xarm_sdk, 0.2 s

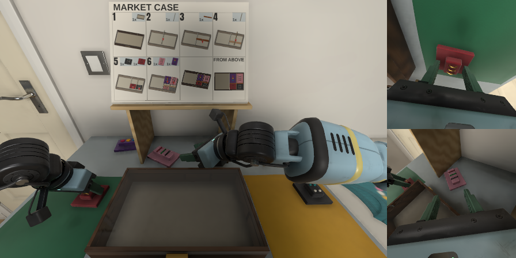R 575 8 123, 52 64 -56, 77 -64 -3, 58. L 506 320 30, 36 -1 -93, 4 100 0, 55. Base. Head 0 32. Camera 236 0 421, 85 0 -53, 0 -100 0
right.set_servo_cartesian([575.2, 7.5, 123.5, -176.6, -55.5, 47.2])
right.set_gripper_position(447)
left.set_servo_cartesian([506.1, 320.4, 29.6, 179.9, 20.8, 177.6])
left.set_gripper_position(423)
base.move(0.0, 0.0, 0.0)
head.move(0.0, 32.1)

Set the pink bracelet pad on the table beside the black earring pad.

right.set_servo_cartesian([588.1, 58.7, 117.2, -177.9, -58.6, 54.1])
left.set_servo_cartesian([506.1, 320.5, 29.8, 179.9, 20.8, 177.6])
base.move(0.0, -0.2, 0.0)
head.move(-0.1, 32.2)
